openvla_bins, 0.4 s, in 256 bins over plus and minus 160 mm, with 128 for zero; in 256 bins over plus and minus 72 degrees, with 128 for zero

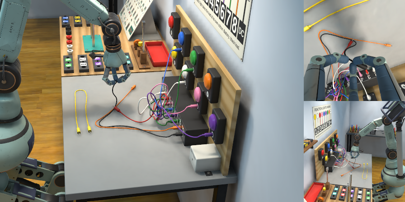R -138 -79 1761, 5 80 60, 66 -48 57, 10, tips 0 -23 133, 8 0 135, -8 1 135. Base. Camera 988, 4 -86 -52

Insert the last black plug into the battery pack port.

139 178 58 127 143 138 0 128 128 128 128 128 128 128 128 128 128 128 128
